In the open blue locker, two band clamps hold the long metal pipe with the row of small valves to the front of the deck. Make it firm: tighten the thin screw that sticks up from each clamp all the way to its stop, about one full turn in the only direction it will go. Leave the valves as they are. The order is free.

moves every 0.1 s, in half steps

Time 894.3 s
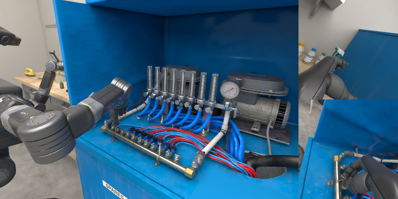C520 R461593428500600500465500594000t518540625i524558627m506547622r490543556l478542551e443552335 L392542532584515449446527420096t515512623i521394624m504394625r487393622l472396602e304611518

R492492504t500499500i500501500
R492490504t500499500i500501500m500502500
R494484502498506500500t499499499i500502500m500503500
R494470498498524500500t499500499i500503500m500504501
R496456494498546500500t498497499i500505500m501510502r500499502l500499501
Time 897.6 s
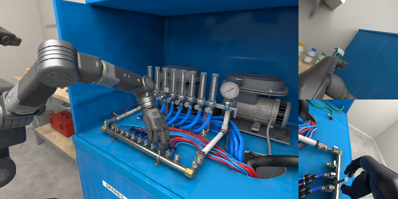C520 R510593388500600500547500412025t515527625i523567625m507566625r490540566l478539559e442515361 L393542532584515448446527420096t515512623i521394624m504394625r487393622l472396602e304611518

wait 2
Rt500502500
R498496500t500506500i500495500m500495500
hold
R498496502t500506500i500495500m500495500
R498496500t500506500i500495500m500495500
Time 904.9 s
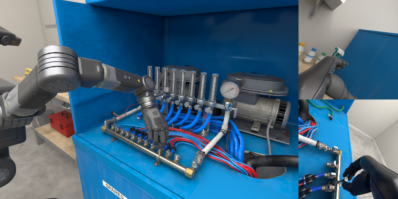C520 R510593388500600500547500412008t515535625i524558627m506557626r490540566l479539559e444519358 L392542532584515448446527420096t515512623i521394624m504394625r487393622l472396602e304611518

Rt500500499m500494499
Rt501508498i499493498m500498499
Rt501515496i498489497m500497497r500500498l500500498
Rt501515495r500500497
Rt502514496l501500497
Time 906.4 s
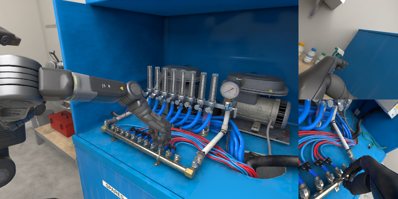C520 R510593388500600500600500497000t515539624i526557627m506551624r490541557l479541552e430522336 L392542532584515448446527420096t515512623i521394624m504394625r487393622l472396602e304611518

R500496498500414500500r500501499
R500496498500418500500i496485494r500502499l500501499e496568456
R502494500500418500500i496488495m500497498
R502496500500414500500
R500494500502412500500
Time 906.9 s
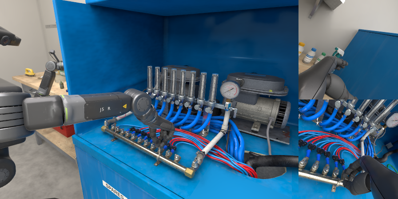C520 R510593387500600499577501564000t516539624i525556626m505549623r490543556l478542551e430538326 L392542532584515448446527420096t515512623i521394624m504394625r487393622l472396602e304611518

R500494502502406500500
R500494502500398500500
R500494504500392500500
R498494504500406500500
R496494504502430502500
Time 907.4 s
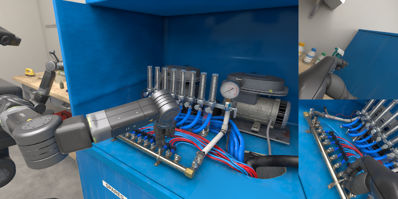C520 R511593387501600500504500600000t516539624i525556626m505549623r490543556l478542551e443555335 L393542532584515449446527420096t515512623i521394624m504394625r487393622l472396602e304611518

R494494504500460502500
R494494504500484502500
R494494502 L496498500
hold
R496496500500500500500
hold
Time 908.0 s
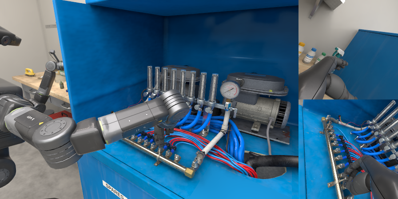C520 R511593387501600500486500599000t516539624i525556626m505549622r490543556l478542551e447559339 L392542532584515449446527420096t515512623i521394624m504394625r487393622l472396602e304611518

hold
R496496502
hold
R498498500500500500500
hold
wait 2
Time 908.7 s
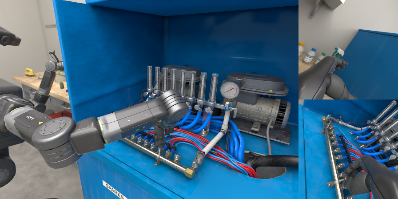C520 R511593387502600500485500599000t516539624i525556626m505549622r490543556l478542551e447559339 L392542532584515448446527420096t515512623i521394624m504394625r487393622l472396602e304611518

R496496502500510504500t500510496i498492497m500499499
R494494504500524504500t500502499i499498499m500499500
R494494504500548502500t500499500i500501500m500501500
R494494502500570500500t500499500i500502500m500502500
R494494498502588500500t501500500i500502500m500503500
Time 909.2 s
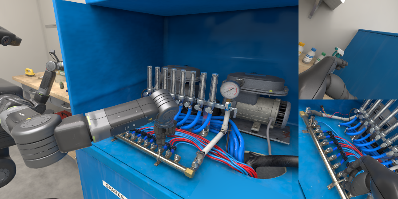C520 R511593388500600499522501598004t515536624i526558626m505550623r490543556l478542551e441553333 L393542532584515448446527420096t515512623i521394624m504394625r487393622l472396602e304611518

R494496498502602500500t501499500i500503500m500503500
R494496500502600500500t501494499i500508499m500509501r500499502l500499501
R494496500500594500500t500492500i498507499m501512502r500496504l501497503
R496496500500588500500t499495500i498504499m501513502r500499505l500499504
R496496500500584498500i499500500m501506502r500499503l500499503e484424522
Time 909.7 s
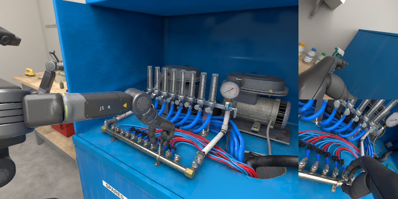C520 R510593387499600499586501552021t515529624i524565625m506565625r490541560l478540554e429535327 L392542532584515448446527420096t515512623i521394624m504394625r487393622l472396602e304611518

R498496502502584498500m500501501r500501505l501499506
R498496502502586498500i500499500m500498500
R498498502500592500500
R498496500500592500500r500500502
R498496500502564498500
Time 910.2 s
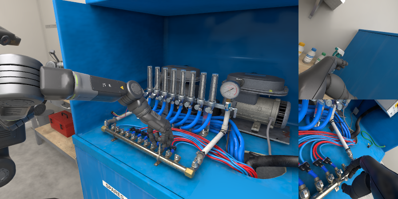C520 R510593388500600500598500480020t515529624i524564625m506564625r490541565l479539559e431521338 L393542532584515449446527420096t515512623i521394624m504394625r487393622l472396602e304611518

R498498500502528498500r500499501
Rr500499501
hold
L496498500
Rt500504500i500495500m500495500
hold
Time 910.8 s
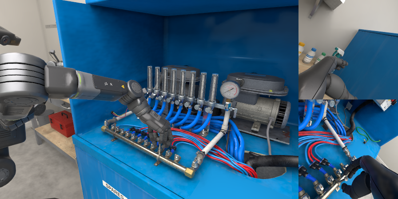C520 R510593388500600500597500474018t515530624i524563625m506563625r490540566l479539559e433521339 L393542532584515448446527420096t515512623i521394624m504394625r487393622l472396602e304611518

Rt500504500i500495500m500495500
Rt500504500i500495500m500495500
Rt500504500i500494500m500495500
Rt500504500i499500499m500495500
Rt500499500m500495500
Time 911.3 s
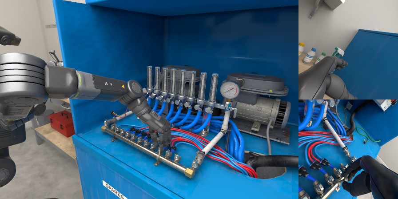C520 R510593388500600500597500474006t515535624i524558626m506555625r490540566l479539559e433521339 L393542532584515448446527420096t515512623i521394624m504394625r487393622l472396602e304611518

Rt500503499i499495499m500499499
Rt501508497i499491498m500498498r500500498l500501498
Rt501512496i499490498m499496497r500500497l500500497
Rl501500497
Ri498491497r500500497l501500497
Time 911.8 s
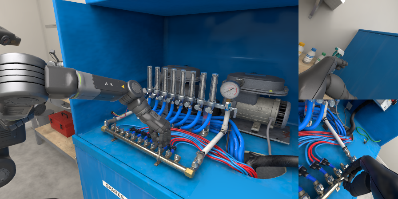C520 R510593388500600500597500474003t515537624i525557626m506552624r490540564l479539557e433521339 L393542532584515448446527420096t515512623i521394624m504394625r487393622l472396602e304611518

R498496500500488500500m500499499r500500497
R498496500500468500500t502510497l500500498
R498496498500446500500r500500497l500500498
R498496498500430500500
R498496500500420500500t502511496i497490496m500499500r499501497l500501498
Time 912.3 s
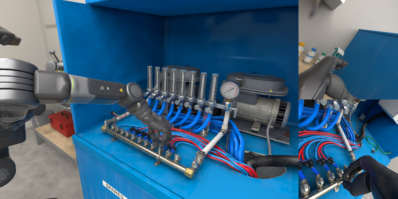C520 R510593388500600500600500506002t515538624i525557626m506551623r491540559l479539553e429523334 L393542532584515448446527420096t515512623i521394624m504394625r487393622l472396602e304611518

R498496500500416500500t501510497m500500501
R498496500500418498500
R498496500500418498500r500501499l500501499
R498496500498412498500
R498496500498406500500
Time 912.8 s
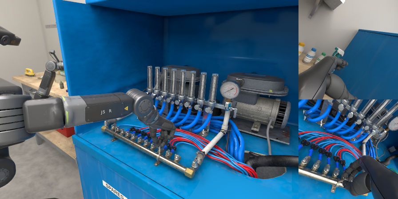C520 R511593387500600500571500570002t515538624i524557626m505551624r490541557l478541551e430539326 L393542532584515448446527420096t515512623i521394624m504394625r487393622l472396602e304611518

R498496502498400500500i498489496r500501499l500501499
R498496502500394500500
R498496502500400498500
R496496502500416498500t500510496i497489496r500501499
R496496502500446500500t499512496i497488496
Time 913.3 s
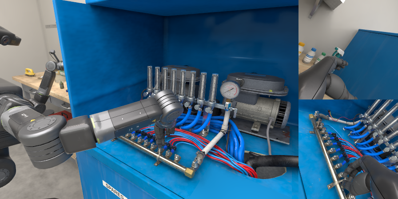C520 R511593388500600500497500600000t517538624i525557626m505550623r490542556l478542551e444556336 L393542532584515448446527420096t515512623i521394624m504394625r487393622l472396602e304611518

R496496502500474500500t498514494i497487495
R494496500498492500500t498515494m501502501
Rt500516494i497489496m500497498
hold
R496496500500500500500
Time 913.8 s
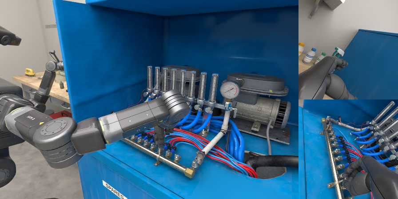C520 R511593388500600501485499599000t517538624i525555626m505548623r490543556l478542550e447559340 L393542532584515449446527420096t515512623i521394624m504394625r487393622l472396602e304611518

hold
Rm500499499
hold
Rt500513496i497492497
R496496502498500498500t500505499i499497499m500499500
R496494502t500499500i500501500m500501500
R496492502
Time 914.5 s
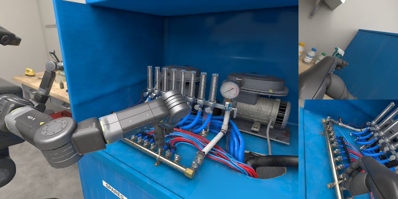C520 R511593388500600501485499599000t517537624i525555626m505548623r490543556l478542550e447559340 L393542532584515449446527420096t515512623i521394624m504394625r487393622l472396602e304611518

R496486500498504498500t500499499i500502500m500503500
R494476500500512494500t500499499i500502499m500504500
R492466498504522486500t500496500i500506500m500508501r500500501l500500501
R488452498510534478500t499489500i499511500m500515502r500498504l500498504
R486442498516542474500t498484501i499515500m501520502r500497505l501497504
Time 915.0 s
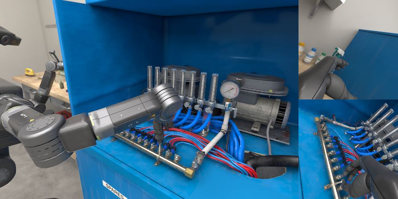C520 R510588388506600503494498600010t517533624i525561626m505554623r490543556l478542551e441553333 L392542532584515448446527420096t515512623i521394624m504394625r487393622l472396602e304611518

R480438502518546470500t498482501i499516500m501521502r500498506l500499503
R474440504518546470500t499482500i500517500m501520501l500500502
R466442508518546470500t500482500i500517500m500519501l500500502
R462444512518546470500t500482500i500517500m500518500r500500502
R458448514518544470500t500482499i499517499m500518499r500500502l501500502
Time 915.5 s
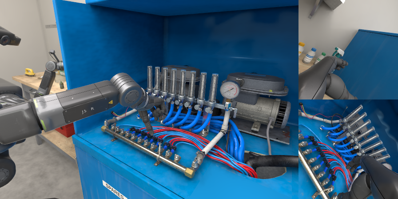C520 R505572390536593509533478592072t515502625i524590626m506590626r490540563l478540556e419539319 L392542532584515448446527420096t515512623i521394624m504394625r487393622l472396602e304611518

R456454516518544470500t500485498i499512499m500517499r500500502
R462466516514532478500i499507499m500511500r500500502l500500502
R472478516510520484500i500506499l500500502e450418524
R484486510508514490500e466432532
R484490510506512492500e472440532
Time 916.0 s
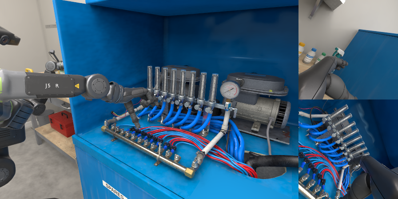C520 R498565392553584507549463579096t515488623i523605624m506606625r490540566l478540559e402518322 L392542532584515449446527420096t515512623i521394624m504394625r487393622l472396602e304611518

R482490510504510494500l500499501e480476512
R480488510506512492500e492534474
R480486508508518490500
R482484508508518488500
hold
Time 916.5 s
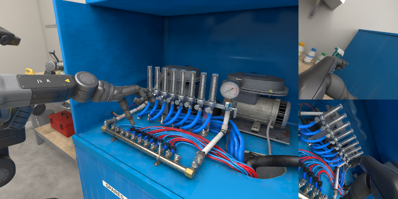C520 R494562394560580505556454569096t515487623i523606624m506606625r490540566l478539560e400525317 L392542532584515448446527420096t515512623i521394624m504394625r487393622l472396602e304611518

hold
hold
hold
hold
hold
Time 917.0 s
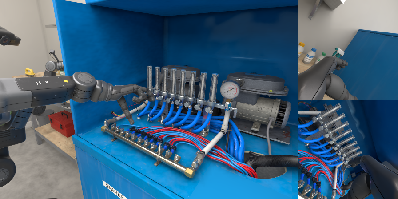C520 R494562395561579504556453568096t515487623i523606624m506606625r490540566l478539560e401527316 L392542532584515449446527420096t515512623i521394624m504394625r487393622l472396602e304611518

hold
R498498502
hold
hold
hold
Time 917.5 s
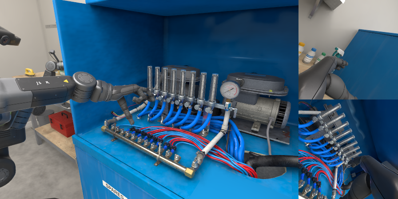C520 R494562395561579504556453568096t515487623i523606624m506606625r490540566l478539560e401527316 L392542532584515448446527420096t515512623i521394624m504394625r487393622l472396602e304611518

hold
hold
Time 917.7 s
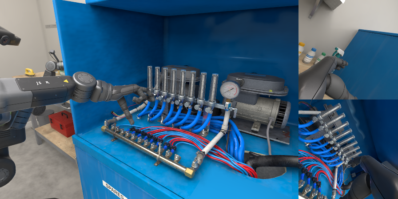C520 R494562395561579504556453568096t515487623i523606624m506606625r490540566l478539560e401527316 L392542532584515448446527420096t515512623i521394624m504394625r487393622l472396602e304611518

hold
hold
hold
hold
hold
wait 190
done
